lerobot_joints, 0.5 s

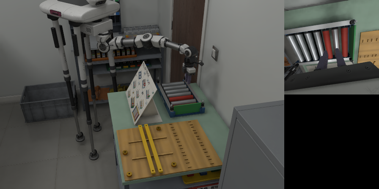R joints -24 104 111 34 -116 -90 -63, 936 94 201, 0 -1 -100, 82 -57 0, 25. Torso joints 675. Base. Camera 1741 -1399 1169, -53 65 -54, 78 62 -2
{"j1.pos": -23.7, "j2.pos": 103.8, "j3.pos": 111.3, "j4.pos": 33.8, "j5.pos": -115.6, "j6.pos": -90.3, "j7.pos": -62.6, "grip.pos": 22, "t1.pos": 674.8, "forward.pos": 0.0, "left.pos": 0.0, "turn_left.pos": 0.0}

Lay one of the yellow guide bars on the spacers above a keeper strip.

{"j1.pos": -23.5, "j2.pos": 103.7, "j3.pos": 111.3, "j4.pos": 33.5, "j5.pos": -115.5, "j6.pos": -90.4, "j7.pos": -62.5, "grip.pos": 22, "t1.pos": 674.8, "forward.pos": -55.8, "left.pos": -89.3, "turn_left.pos": 5.3}
